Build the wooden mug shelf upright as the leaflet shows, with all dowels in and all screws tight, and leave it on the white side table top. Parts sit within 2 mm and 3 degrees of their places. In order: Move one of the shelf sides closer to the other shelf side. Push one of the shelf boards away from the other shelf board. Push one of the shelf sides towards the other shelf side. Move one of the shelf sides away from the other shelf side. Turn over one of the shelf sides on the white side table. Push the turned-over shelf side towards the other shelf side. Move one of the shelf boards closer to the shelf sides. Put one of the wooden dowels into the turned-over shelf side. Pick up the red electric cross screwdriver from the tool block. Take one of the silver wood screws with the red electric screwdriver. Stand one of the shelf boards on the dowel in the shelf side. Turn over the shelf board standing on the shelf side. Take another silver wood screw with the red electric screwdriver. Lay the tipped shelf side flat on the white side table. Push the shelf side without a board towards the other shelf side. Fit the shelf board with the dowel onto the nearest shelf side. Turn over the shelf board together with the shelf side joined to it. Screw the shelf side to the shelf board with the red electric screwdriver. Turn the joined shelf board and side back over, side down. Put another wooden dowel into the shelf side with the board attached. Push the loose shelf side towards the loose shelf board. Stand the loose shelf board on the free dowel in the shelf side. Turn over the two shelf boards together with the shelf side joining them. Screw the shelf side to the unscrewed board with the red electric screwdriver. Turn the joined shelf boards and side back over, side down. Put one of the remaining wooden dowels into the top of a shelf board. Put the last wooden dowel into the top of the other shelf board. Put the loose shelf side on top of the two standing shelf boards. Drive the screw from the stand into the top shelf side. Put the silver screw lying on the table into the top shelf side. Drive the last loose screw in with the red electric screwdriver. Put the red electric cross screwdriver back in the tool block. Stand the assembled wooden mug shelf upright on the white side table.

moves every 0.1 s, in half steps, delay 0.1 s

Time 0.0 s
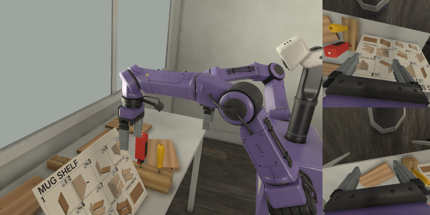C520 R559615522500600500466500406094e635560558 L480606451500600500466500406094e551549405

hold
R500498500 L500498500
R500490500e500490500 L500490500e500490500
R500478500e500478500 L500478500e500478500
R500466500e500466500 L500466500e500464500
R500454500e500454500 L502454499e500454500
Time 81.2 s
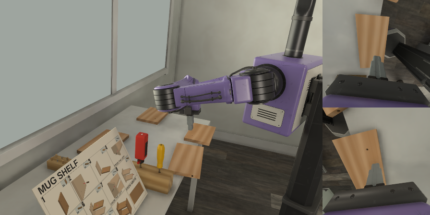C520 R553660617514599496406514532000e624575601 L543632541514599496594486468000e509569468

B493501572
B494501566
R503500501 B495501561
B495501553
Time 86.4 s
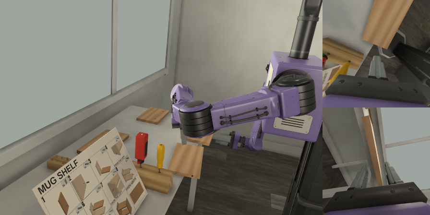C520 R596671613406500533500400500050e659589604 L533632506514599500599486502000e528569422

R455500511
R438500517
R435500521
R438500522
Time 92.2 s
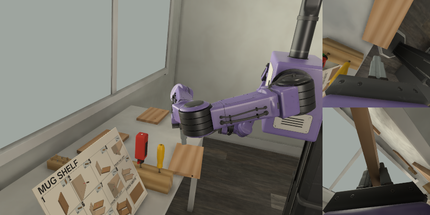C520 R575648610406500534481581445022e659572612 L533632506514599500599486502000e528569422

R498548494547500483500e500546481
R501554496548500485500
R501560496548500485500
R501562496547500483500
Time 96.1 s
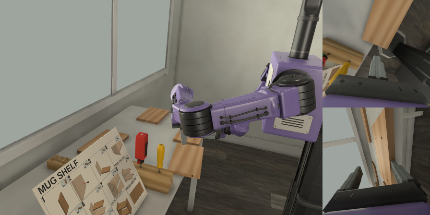C520 R570660610409525533524597492084e658573612 L533632506514599500599486502000e528569422

R419498529
R419498529
R420498530
R419500529
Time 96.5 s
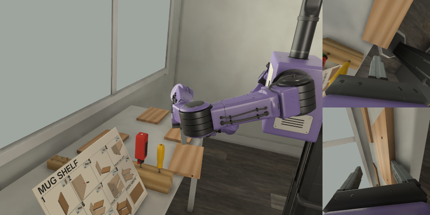C520 R557660615409525533524597492084e655578611 L533631506514599500599486502000e528569422

R423500527
R428500525e471528491
R438500522e475526490
R451500517e480522490
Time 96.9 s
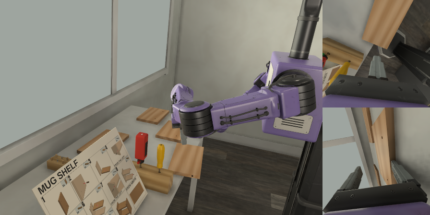C520 R545660619409525533524597492084e649582610 L533631506514599500599486502000e528569422

R466500512
hold
hold
hold
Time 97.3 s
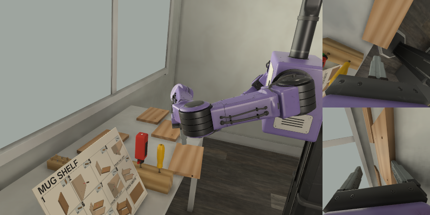C520 R540660621409525533524597492084e647585609 L533632506514599500599486502000e528569422

hold
hold
R517480494500498500500
R532458489
R538434487
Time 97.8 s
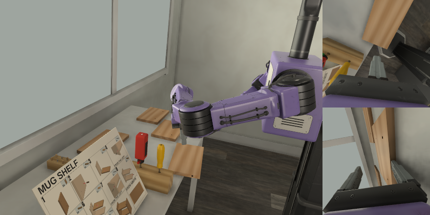C520 R541659621409525533524597492084e647584609 L533632506514599500599486502000e528569422

R530424488
R518440491
hold
hold
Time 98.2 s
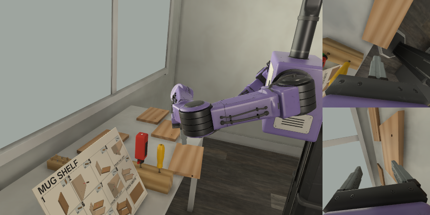C520 R546648619409525533524597492084e652574613 L533631506514599500599486502000e528569422

hold
hold
hold
B500500497
B501500489
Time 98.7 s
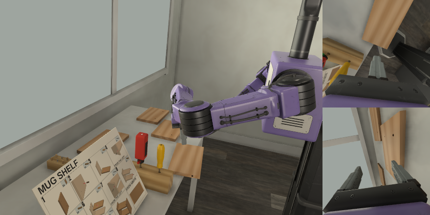C520 R546648619409525533524597492084e652573613 L533632506514599500599486502000e528569422

B502500477
R501500502 L501500502 B502500463
B503500452
R503500503 B504500442
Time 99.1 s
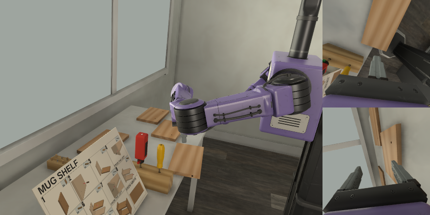C520 R553648624411525538523597491084e660573612 L533632512514599500599486496000e524569429

L501500502 B504500434
R503500501 L501500502 B504500427
B505500423
B505500420
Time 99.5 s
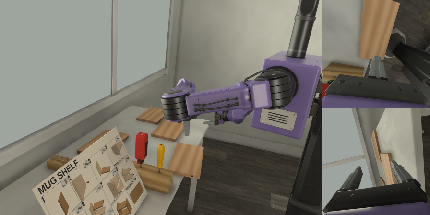C520 R580648638420525554521597486084e682573606 L539632531514599497596486478000e515569451

B505500420
B505500422
B505500426
B504500431
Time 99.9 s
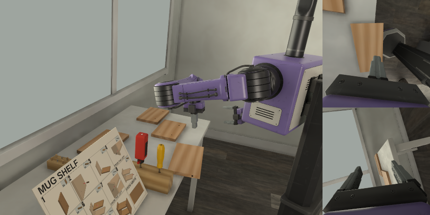C520 R616648647434525571517597482084e708573593 L552632553513599494589486456000e509569481

B504500439
B503500449
L498500499 B503500461
R497500501 B502500473
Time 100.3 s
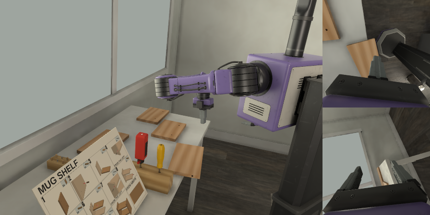C520 R645648648448525582514597479084e725573578 L564632567511599491579486441000e509569504

B501500485
R495500501 L497500498 B502500498
R496498500 B509500512
B519500525
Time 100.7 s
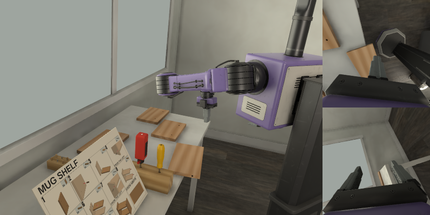C520 R653648648453525584513597478084e729573574 L568632571511599491576486437000e510569511

R494502503500500500500 L494502503 B529501537
B537501549
R492504504 B545502558
B552503566
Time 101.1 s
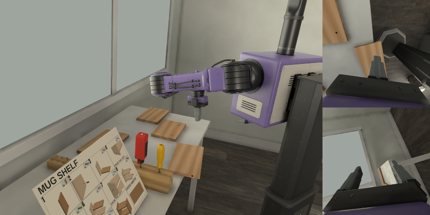C520 R630648659444525579515597480084e714573593 L554631573512599492582486445000e502569508

R496498499 L497500498 B557504573
B560504576
L496502499 B561504578
B561504578
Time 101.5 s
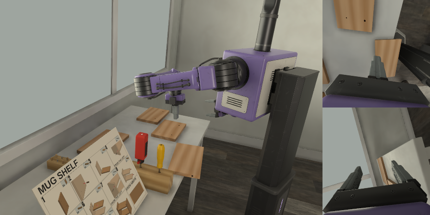C520 R580648674429525566518597483084e676573627 L524631575513599495592486463000e487569500

B559504577
B556504572
B550503565
B544503555
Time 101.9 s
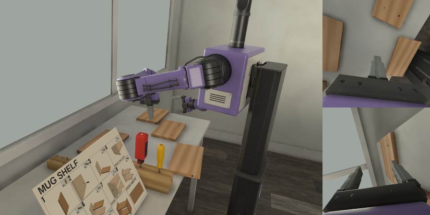C520 R525648679416525548522597488084e629573654 L492632569514599498598486484000e473569487

B536502545
R506498499 B527501533
L504498500 B517501520
B507501510
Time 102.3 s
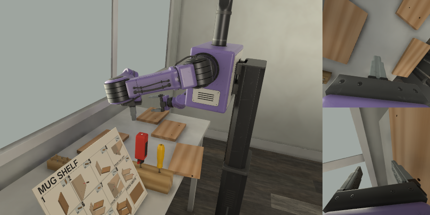C520 R490648675410525536524597491084e597573665 L472632562515599500599485498000e465569479

R509496501
hold
L503498501
hold
